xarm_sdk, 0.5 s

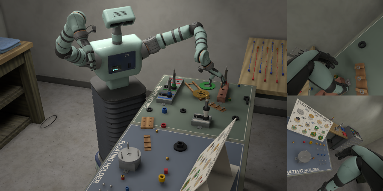R 579 -330 1366, 0 0 -100, 100 0 0, 81, tips 13 -10 103, 18 89 104, 3 90 105. L 525 426 1039, -1 -1 -100, -60 -80 1, 52, tips 13 -7 105, 20 -71 106, 5 -71 106. Base. Camera 1911 -677 1952, -80 36 -49, 43 90 -3
right.set_servo_cartesian([579.3, -330.0, 1365.9, -179.8, 0.1, 89.9])
right.set_gripper_position(850)
right.move_thumb(12.7, -10.4, 103.3)
right.move_index(17.8, 89.1, 104.3)
right.move_middle(3.4, 89.7, 105.3)
left.set_servo_cartesian([525.0, 425.7, 1039.4, 179.5, 0.1, -37.0])
left.set_gripper_position(545)
left.move_thumb(12.5, -6.9, 104.7)
left.move_index(19.6, -71.2, 105.7)
left.move_middle(5.1, -71.1, 105.7)
base.move(0.0, 0.0, 0.0)

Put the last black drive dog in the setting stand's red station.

right.set_servo_cartesian([578.9, -329.6, 1366.2, -179.8, 0.1, 89.9])
right.move_thumb(12.6, -10.3, 103.3)
right.move_index(17.8, 89.0, 104.3)
right.move_middle(3.4, 89.6, 105.3)
left.set_servo_cartesian([539.0, 544.0, 1003.6, 180.1, 0.1, -25.4])
left.set_gripper_position(549)
left.move_thumb(12.2, -6.7, 104.6)
left.move_index(19.5, -71.4, 105.7)
left.move_middle(5.1, -71.2, 105.7)
base.move(-0.1, 0.0, 0.0)
